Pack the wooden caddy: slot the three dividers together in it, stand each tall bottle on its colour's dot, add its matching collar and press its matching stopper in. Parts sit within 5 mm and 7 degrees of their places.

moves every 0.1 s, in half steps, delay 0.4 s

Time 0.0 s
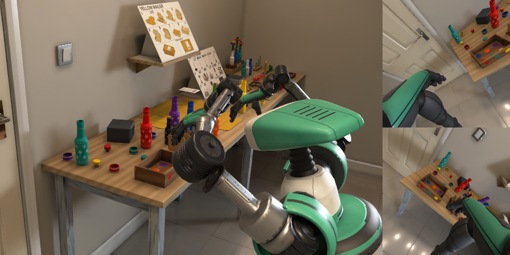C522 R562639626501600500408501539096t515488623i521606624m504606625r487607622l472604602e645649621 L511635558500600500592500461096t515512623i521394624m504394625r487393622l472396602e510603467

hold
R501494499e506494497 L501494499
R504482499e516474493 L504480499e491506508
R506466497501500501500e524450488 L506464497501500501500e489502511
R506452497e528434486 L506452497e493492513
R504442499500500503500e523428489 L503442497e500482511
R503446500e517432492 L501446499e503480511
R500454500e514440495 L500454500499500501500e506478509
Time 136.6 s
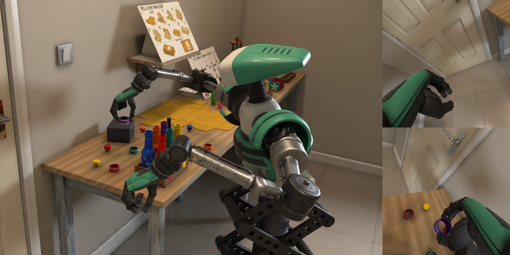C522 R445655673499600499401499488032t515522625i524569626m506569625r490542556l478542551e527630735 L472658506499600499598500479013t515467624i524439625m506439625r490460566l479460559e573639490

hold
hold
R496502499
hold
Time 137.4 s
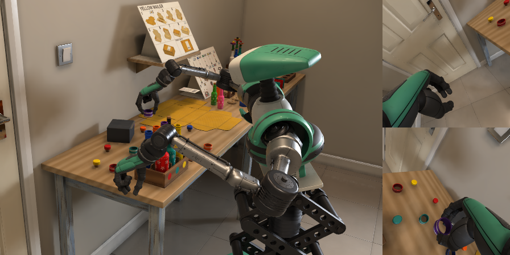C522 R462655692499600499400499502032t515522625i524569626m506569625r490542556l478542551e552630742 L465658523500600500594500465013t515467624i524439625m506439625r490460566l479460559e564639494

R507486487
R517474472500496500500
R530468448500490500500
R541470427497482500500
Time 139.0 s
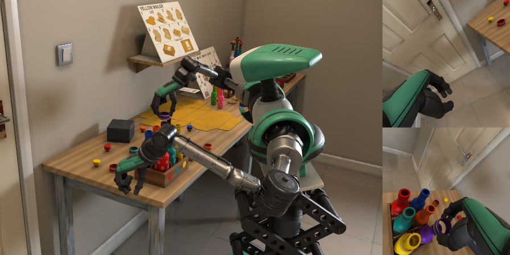C522 R482645657500600495404498472032t515522625i524569626m506569625r490542556l478542551e543626737 L465658523499600500594500465013t515467624i524439625m506439625r490460566l479460559e564639494

R500532500
R500534500
R500540500
R500548500
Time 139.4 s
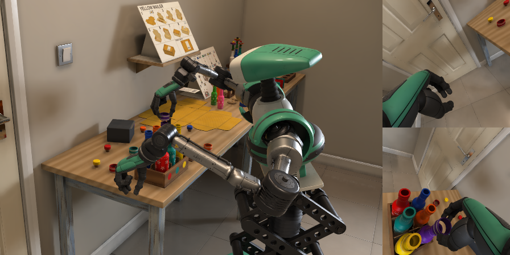C522 R482647657500600495404499472032t515522625i524569626m506569625r490542556l478542551e543627738 L465658523499600500594500465013t515467624i524439625m506439625r490460566l479460559e564639494

R500552500
R501554499
R500548500
R500540500
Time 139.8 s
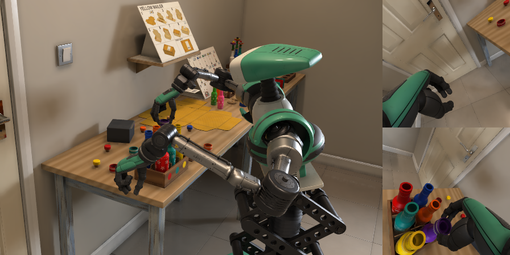C522 R481655657500600495404499472032t515522625i524569626m506569625r490542556l478542551e545630739 L465658523499600500594500465013t515467624i524439625m506439625r490460566l479460559e564639494

R501524501
hold
hold
Rt501519495r499501500
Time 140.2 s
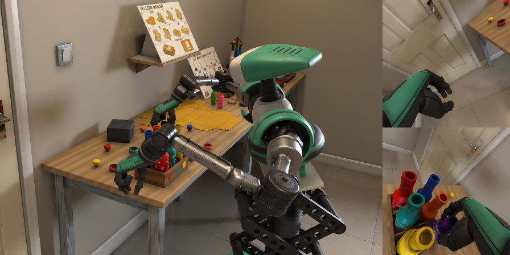C522 R481665657500600495404499473032t515521625i524569626m506569625r490542556l478542551e546632739 L465658523499600500594500465013t515467624i524439625m506439625r490460566l479460559e564639494

hold
R500500500t501510498i499494499m500497499
R500498500t501500500i500499500m500499500r501499500
Rt501499500i500501500m500501500
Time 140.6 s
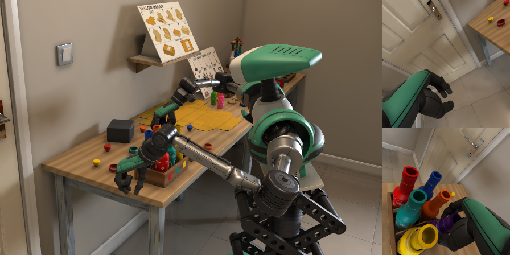C522 R481666657500600495404499472032t515522625i524569626m506569625r490543556l478542551e547633740 L465658523499600500594500465013t515467624i524439625m506439625r490460566l479460559e564639494

Rt500499500i500502500m500502500
R500498500t500499500i500502500m500503500
Rt500498500i500503500m500503500
R499490504t500492500i500509500m500508500r499500503l501498502
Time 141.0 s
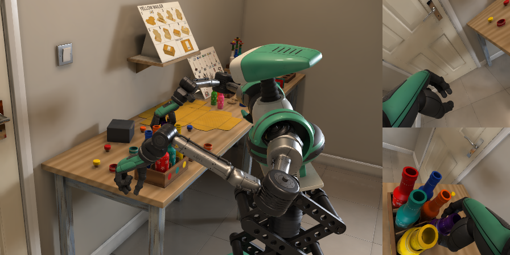C522 R481666657500600495404499472035t515520625i524570626m506570625r490542556l478542551e547633740 L465658523499600500594500465013t515467624i524439625m506439625r490460566l479460559e564639494

R493476513500498500500t500491500i499511499m500510500r499499504l501498503
R494470534500496500500t500494500r500498507l500498506
R506478561500492500500l500499504
R524496582500488500500i500501500r500500504
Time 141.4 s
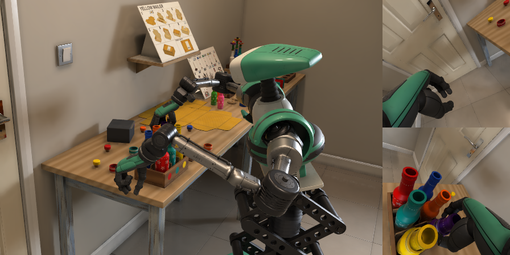C522 R481666657500600495404499472042t515517625i524574626m506574625r491542557l478541551e547633740 L465658523499600500594500465013t515467624i524439625m506439625r490460566l479460559e564639494

R543512593500480500500r500500502l501500502
R554524587501472499500r500500502
R558530580503466500500r500500502
R557534567501462501500l500500502e606492506
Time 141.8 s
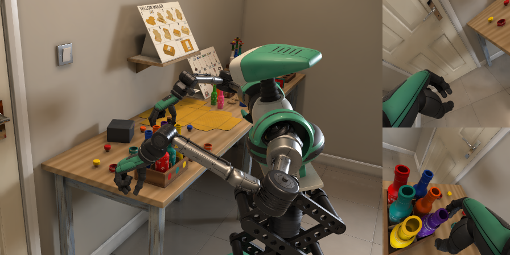C522 R482662668500600495405498468056t515511625i523583625m506582625r490540563l478539557e557632744 L465658523499600500594500465013t515467624i524439625m506439625r490460566l479460559e564639494

R554532559501462501500
R550530552500460500500l500500501
R550532549500460500500
R553534549501460501500
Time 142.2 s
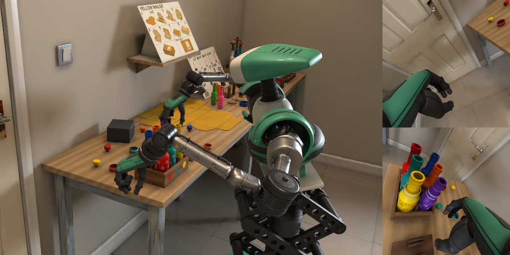C522 R493667684500600497415498448057t515511625i524583625m506582625r490540566l479539559e581629748 L465658523499600500594500465013t515467624i524439625m506439625r490460566l479460559e564639494

R557536547503460500500
R564540549503462500500
R573548552503464500500e562506481
R580552548501468501500
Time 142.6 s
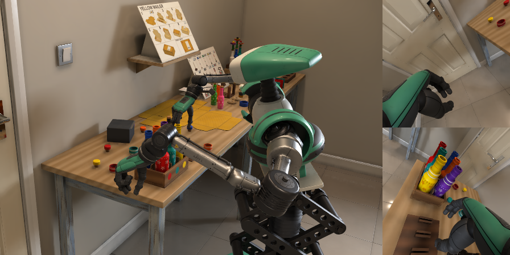C522 R503674695499600497431498427057t515511625i524583625m506582625r490540566l479539560e596628746 L465658523499600500594500465013t515467624i524439625m506439625r490460566l479460559e564639494

R584554538500476500500
R577550522501484499500
R562540504501490499500
R540526492
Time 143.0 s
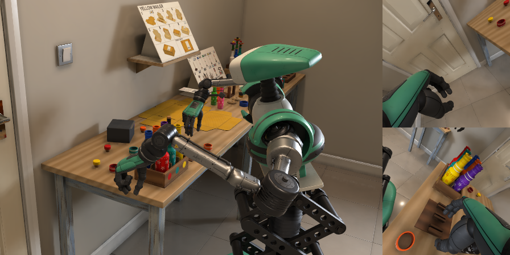C522 R517683705499600499451499413057t515511625i524583625m506582625r490540566l479539560e609629742 L465658523499600500594500465013t515467624i524439625m506439625r490460566l479460559e564639494

R518512493500498500500
hold
hold
hold
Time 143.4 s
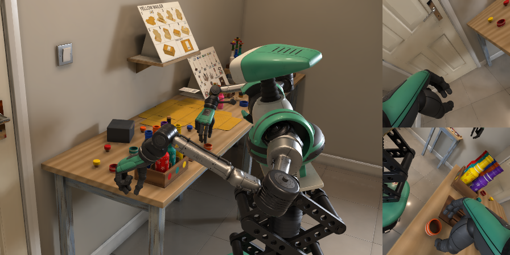C522 R530692707499600500458499409057t515511625i524583625m506582625r490540566l479539560e619627737 L465658523499600500594500465013t515467624i524439625m506439625r490460566l479460559e564639494

hold
R500510500t500505500i500495500m500495500
R499522499
R499532499501500499500i500495500m500495500
R499532499t500504500i500495500m500495500
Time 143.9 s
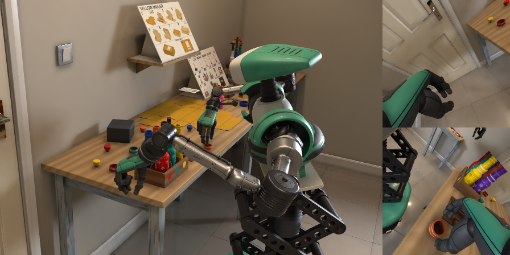C522 R531692707499600500458499409057t515511625i524583625m506582625r490540566l479539560e619627737 L465658523499600500594500465013t515467624i524439625m506439625r490460566l479460559e564639494

R500526500t500504500i500495500m500495500
R500518500t500504500i500495500m500495500e499510501
Rt500504500i500495500m500495500e500508500
Rt500505500i500495500m500495500
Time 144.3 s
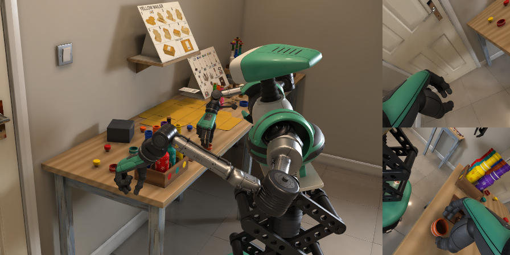C522 R530698706499600500458500409046t515516625i524577625m506576625r490540566l479539560e617627738 L465658523499600500594500465013t515467624i524439625m506439625r490460566l479460559e564639494

Rt500501500i500495500m500495500
Rt500504499i500499499m500499499
Rt500511498i499497499m500497499r500500498l500500498
Rt501519496i499494499m500495498r500500497l501500497
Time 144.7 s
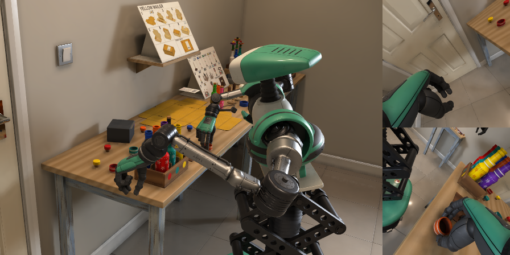C522 R530700706499600500458500409036t515519625i524571625m506571625r490540566l479539560e617628738 L465658523499600500594500465013t515467624i524439625m506439625r490460566l479460559e564639494

Rt501518496i499492499m500493498
R500486500t501517496i499490498m500491497r500500497l501501497
R500464500m500490497r500500497
R493436493500502500500l500500498
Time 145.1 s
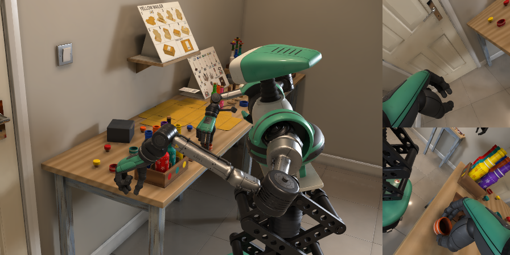C522 R530700706499600500458500409034t515522624i523571625m506570625r490540564l479539558e617628738 L465658523499600500594500465013t515467624i524439625m506439625r490460566l479460559e564639494

R483416483500506500500r500500497l500500498
R471406467500510500500
R461408457500512500500m499491497r500500497l500501498
R453414448500518500500
